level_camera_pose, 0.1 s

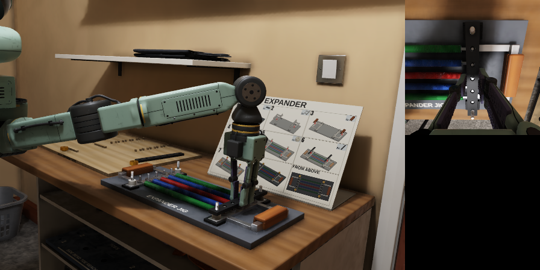R 106 297 832, 0 100 0, 74 0 -67, 23. Base. Camera 354, 1 19 98, 100 -5 0
R526574458500600500574500433023 B500500500

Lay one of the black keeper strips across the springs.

R526574458500600500574500433013
